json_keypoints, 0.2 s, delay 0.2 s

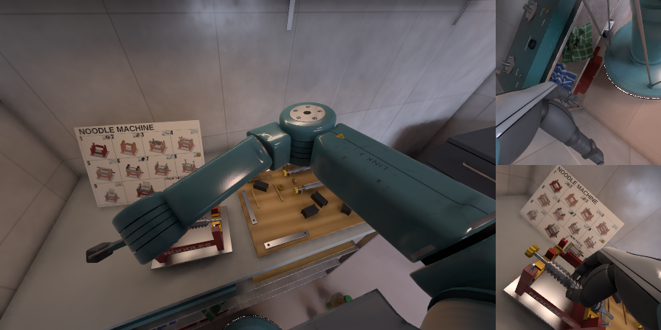R 393 84 962, 1 8 -100, 100 -9 1, 19, tips 16 29 124, 22 63 125, 4 63 124. L 25 337 610, -38 27 -89, -88 21 43, 96, tips 15 12 123, 21 -106 124, 4 -106 125. Base. Head -17 43. Camera 150 -25 1360, 69 -22 -69, -30 -95 0
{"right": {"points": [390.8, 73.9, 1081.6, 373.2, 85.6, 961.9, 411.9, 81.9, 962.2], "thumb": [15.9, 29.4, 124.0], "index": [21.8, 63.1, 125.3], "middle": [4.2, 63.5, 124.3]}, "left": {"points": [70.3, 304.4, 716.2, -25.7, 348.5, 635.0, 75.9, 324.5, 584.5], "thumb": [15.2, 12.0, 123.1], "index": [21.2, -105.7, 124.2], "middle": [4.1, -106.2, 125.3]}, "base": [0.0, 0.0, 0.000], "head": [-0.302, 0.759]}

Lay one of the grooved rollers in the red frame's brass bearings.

{"right": {"points": [391.0, 73.4, 1055.2, 380.5, 84.6, 935.6, 404.8, 82.3, 935.7], "thumb": [18.9, 56.5, 113.8], "index": [20.6, 47.2, 119.8], "middle": [4.5, 53.9, 120.3]}, "left": {"points": [70.4, 304.2, 716.3, -25.6, 348.3, 635.1, 76.0, 324.4, 584.6], "thumb": [15.1, 12.0, 123.1]}}
